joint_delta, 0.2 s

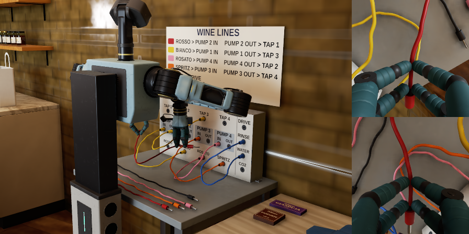R joints 70 37 -91 135 68 -94 66, 286 -82 170, 3 -4 -100, 85 53 0, 1, tips 19 -8 132, 19 9 132, -19 9 131, -19 -10 131. L joints 66 81 -87 141 70 -77 23, 312 249 157, 3 -3 -100, -78 62 -5, 0, tips 19 9 129, 19 -6 128, -19 -9 130, -19 9 129. Torso joints 832. Base. Camera -917 -1327 663, 67 71 -21, 73 -68 1

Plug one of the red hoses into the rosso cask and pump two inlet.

R526419527481544457515499t500509496i500489495m500491496r500509496 L481585493481524637323500t500494497i500509496m500513494r500489494 B500500500
